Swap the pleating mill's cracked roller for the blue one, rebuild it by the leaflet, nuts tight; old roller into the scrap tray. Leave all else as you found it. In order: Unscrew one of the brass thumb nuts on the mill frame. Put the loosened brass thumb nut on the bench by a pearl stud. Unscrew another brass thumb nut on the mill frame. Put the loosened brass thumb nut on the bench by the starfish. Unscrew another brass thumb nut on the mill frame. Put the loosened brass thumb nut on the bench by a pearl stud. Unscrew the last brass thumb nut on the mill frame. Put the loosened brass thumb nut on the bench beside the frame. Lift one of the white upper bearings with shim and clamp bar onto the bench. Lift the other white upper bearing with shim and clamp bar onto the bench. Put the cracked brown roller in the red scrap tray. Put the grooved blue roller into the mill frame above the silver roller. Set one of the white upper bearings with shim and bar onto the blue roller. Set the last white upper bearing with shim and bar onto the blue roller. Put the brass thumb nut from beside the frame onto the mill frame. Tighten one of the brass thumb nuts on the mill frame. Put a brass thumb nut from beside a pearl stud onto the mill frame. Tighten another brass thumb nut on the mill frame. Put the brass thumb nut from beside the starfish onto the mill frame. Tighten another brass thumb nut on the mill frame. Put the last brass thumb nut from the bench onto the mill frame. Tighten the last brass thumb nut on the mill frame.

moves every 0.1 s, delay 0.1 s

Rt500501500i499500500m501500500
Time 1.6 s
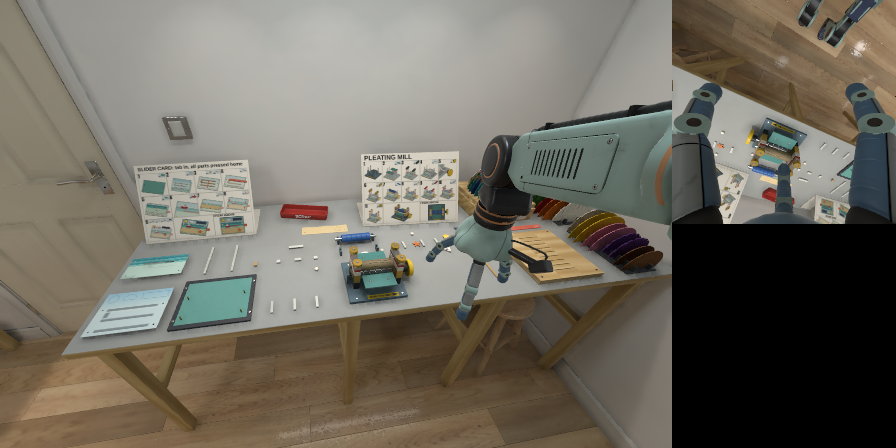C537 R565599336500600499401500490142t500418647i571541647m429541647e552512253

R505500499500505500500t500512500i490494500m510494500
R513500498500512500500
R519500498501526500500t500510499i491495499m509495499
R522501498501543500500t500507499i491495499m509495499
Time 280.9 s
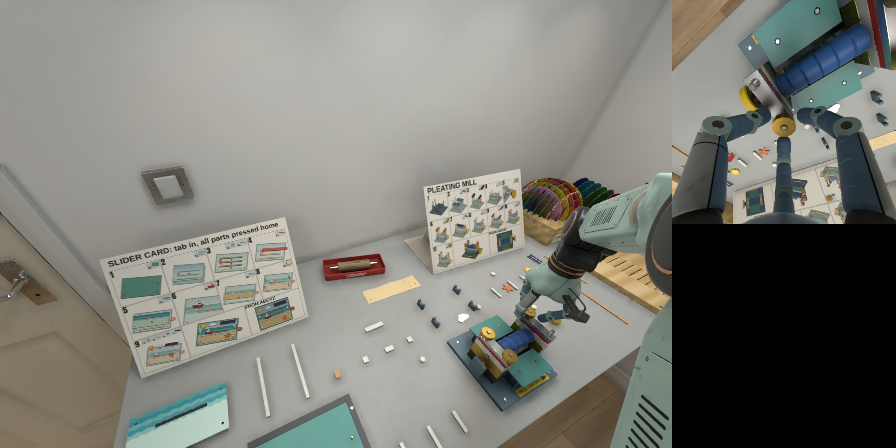C537 R618635342500600500412500547035t500474647i522513647m478513646e575527281

R500500500500448500500
R500500500500447499500
R500500500500447499500
R500500500500452499500
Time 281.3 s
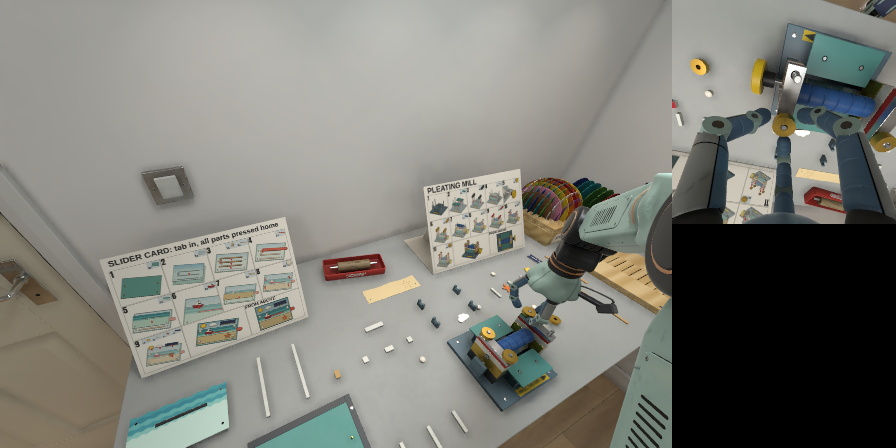C537 R618635342500600500402500479035t500474647i522513647m478513646e575527281

R500500500500469500500
R500500500500488500500
hold
hold
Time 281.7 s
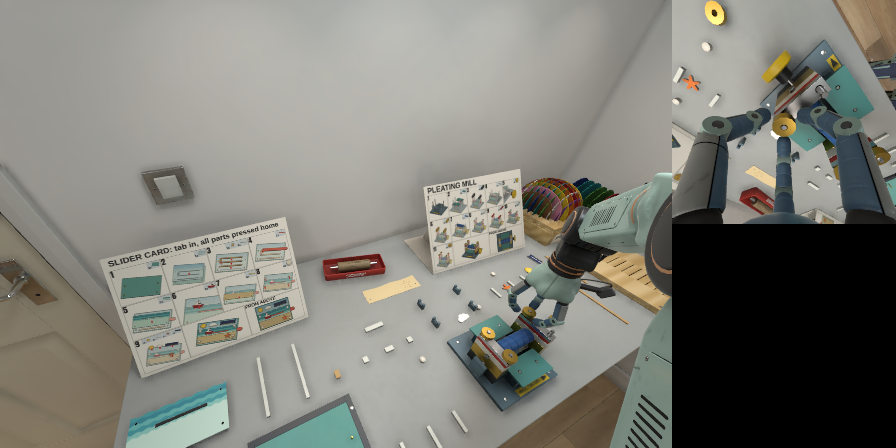C537 R618635342500600500422500437035t500474647i522513647m478513646e575527281

Rt500505500i495497500m505497500
R500500500500501500500m509495500
Rt500505500i495497500m504498500
R500500500500502500500t500505500i495497500m504498500
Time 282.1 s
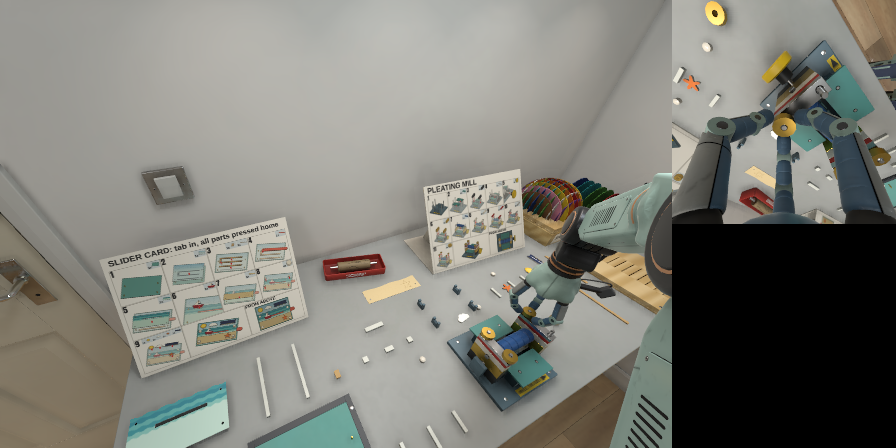C537 R618635342500600500422500438026t500479647i518511647m482510647e575527281

R500500500500505500500t500505500m500501500
R500500500500510500500t500504498i493496497m507496497
R500500500500519500500t500508495i487493492m513492493
R500500500500529500500t500510494i485492491m515490492
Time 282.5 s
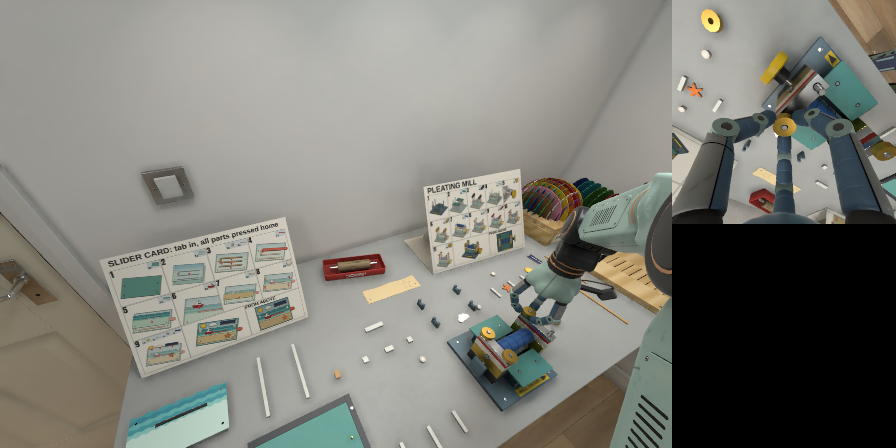C537 R618635342500600500412500452022t500481646i516509647m484510647e575527281

R500500500500540500500i486493492m514492493
R500499500500549501500t500509496
R500499500500553501500t500510496i486492492m514492493
R500499500500554500500t500512495i484491491m516491491
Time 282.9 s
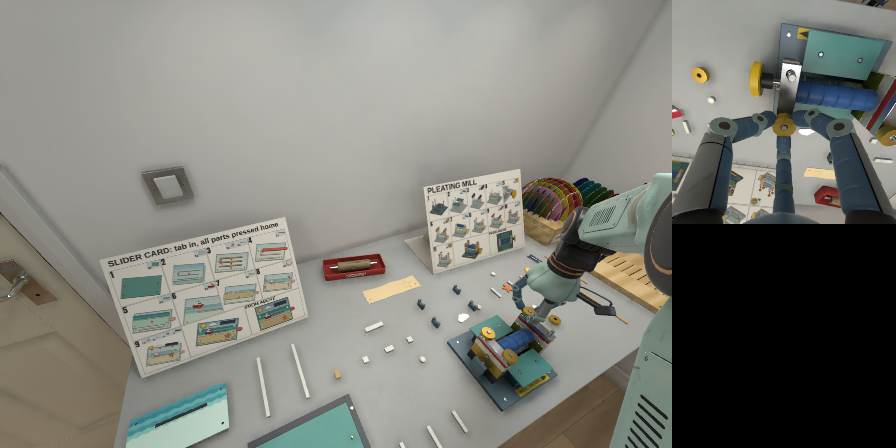C537 R618635342500600500402500518021t500481646i516509647m484509646e575527282

R500499499500554500500t500513494i482490490m518490490
R500499499500555500500t500514494i481490489
R500499500500554501500
R500499500500553501500
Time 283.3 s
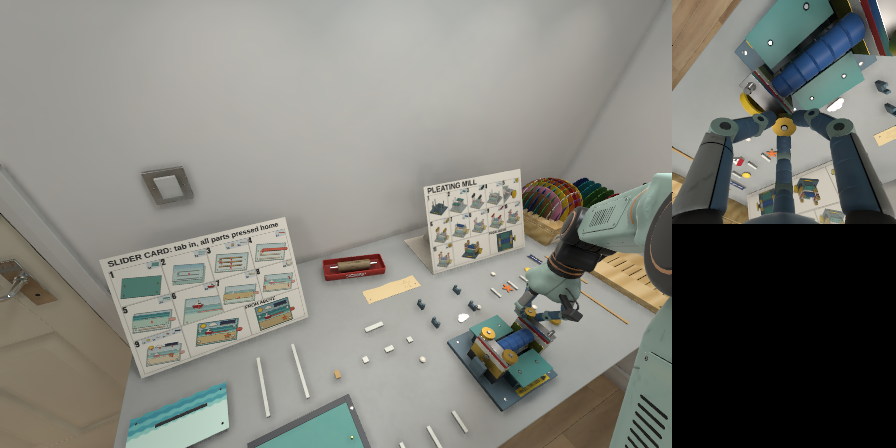C537 R618635342500600500438500578021t500481646i516509646m484509646e575527281

R500499500500554500500
R499499500500555500500
R499499500501555500500
R500499500501554500500
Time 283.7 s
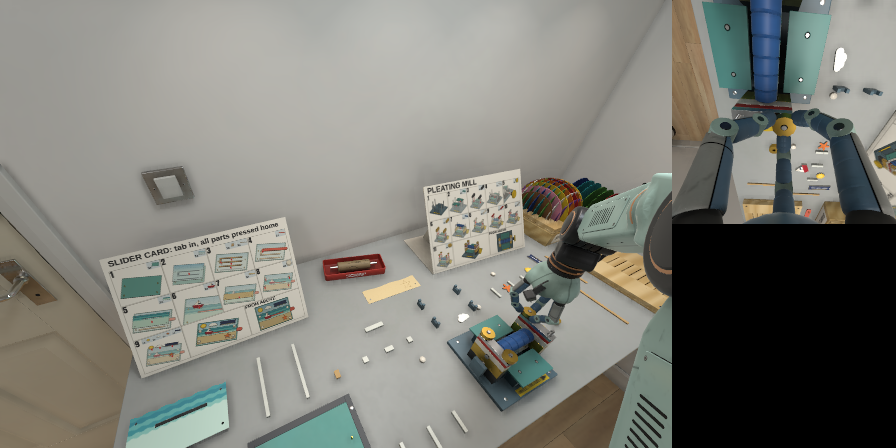C537 R618635342500600500514500599021t500481646i516509646m484509646e575527282

R500499500500554501500
R500499500500554501500
R500499500500554500500
R500499500500555500500
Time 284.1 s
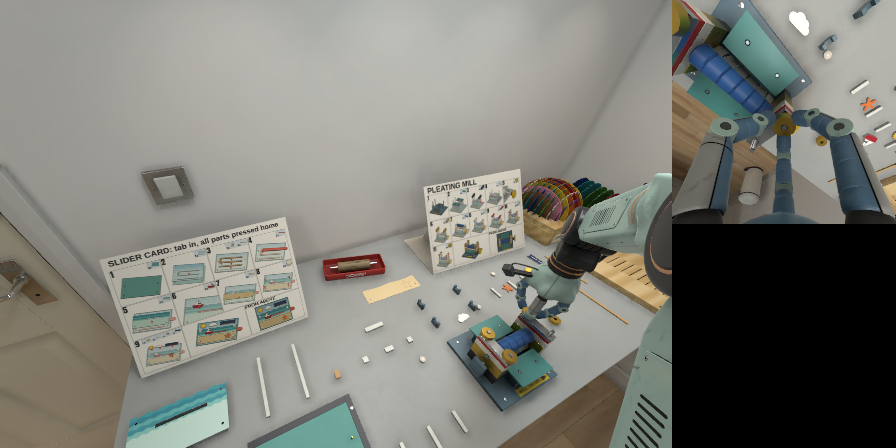C537 R618635342500600500587500549021t500481646i516509646m484509646e575527282

R500499501501554500500
R500499501501554500500
R500499501500555500500
R500499501500554500500
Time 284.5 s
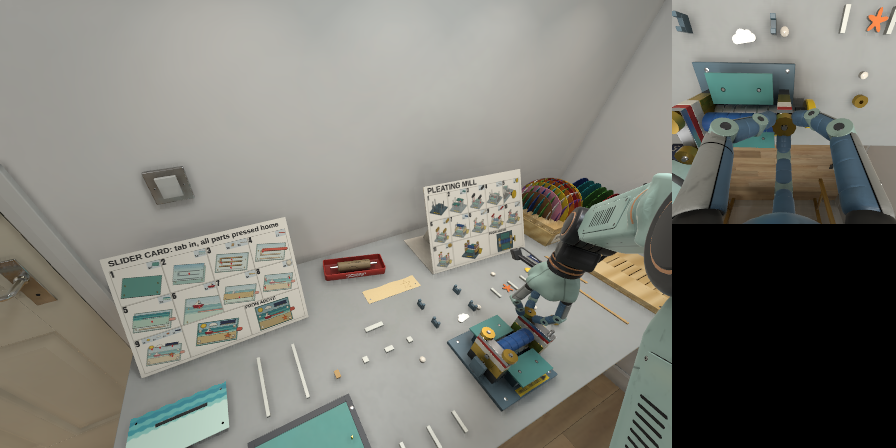C537 R618635342500600500598500480021t500481646i516509646m484509646e575527282

R500499500501554500500
R500499500501554500500
R501499500500554500500
R501499500500554500500t500513493i480491489
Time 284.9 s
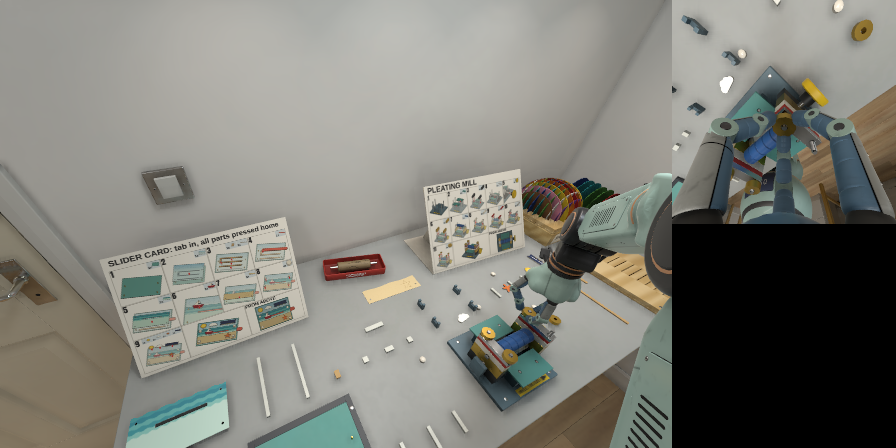C537 R618635342500600500553500415021t500481646i516509646m484509646e575527281

R501499500500554500500
R501498500500551500500
R500498500500531500500
R500498500500512500500
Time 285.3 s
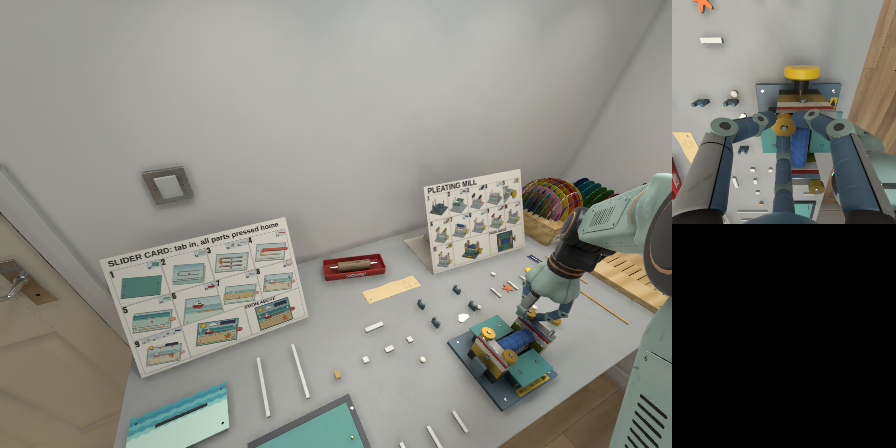C537 R618635342500600500479500402021t500482646i516510646m484508646e575527281

hold
hold
R501499500500499500500t500510495i485492492m515493492
R501499500500497500500t500503499i495497498m505498498
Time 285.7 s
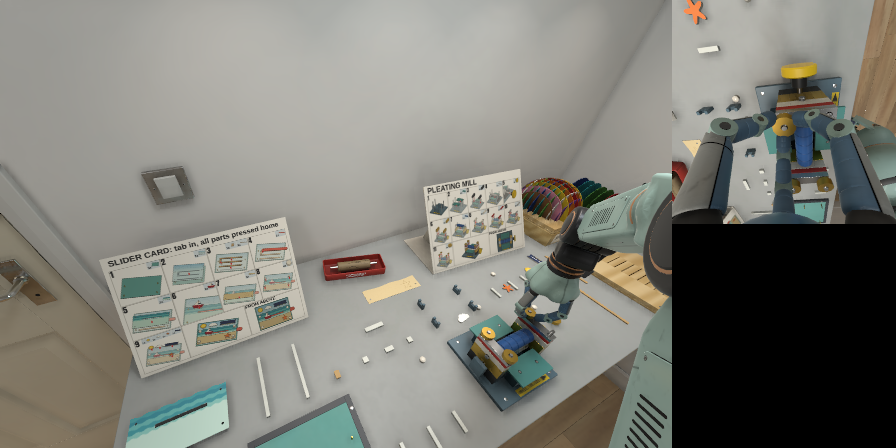C537 R618635342500600500477500403021t500482646i516510646m484508646e575527282

R500499499500495500500t500499500i501500500m499500500
R500499499500489500500t500497500i503501500m498501500
R500500500500473500500t500495500i504502500m497503500
R500500500500456499500t500494500i506503500m495504500
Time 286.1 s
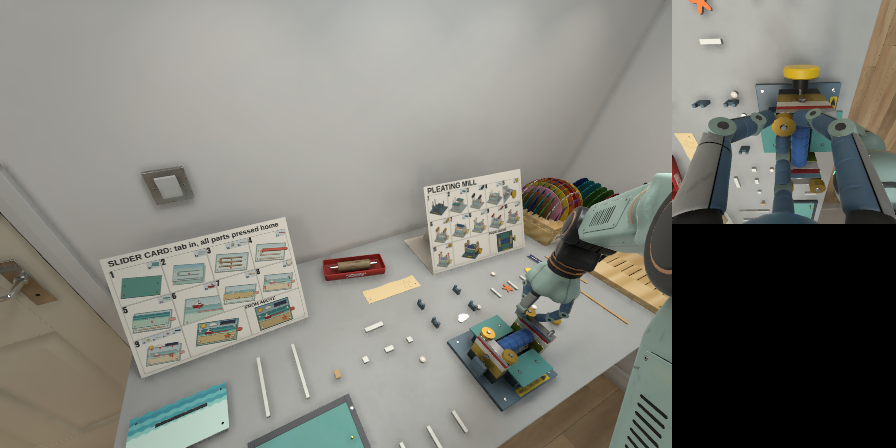C537 R618635342500600500491500400026t500479646i518511647m481509647e575527282

R500501500500448499500t500496501i504502500m496504500
R500500500500448500500m498502500
R500500500500447500500
R500500500500447500500
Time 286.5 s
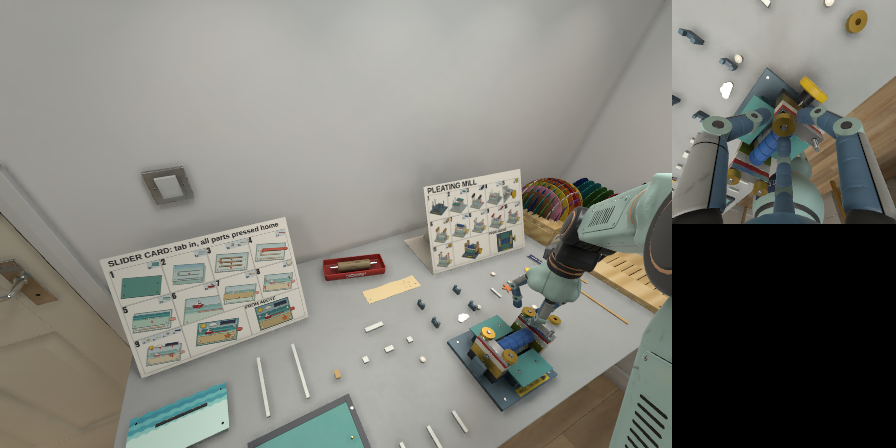C537 R618635342500600500570500428036t500474647i522513647m477513647e575527281

R500500500500448500500
R500500500500447500500
R500500500500448500500
R500500500500448500500
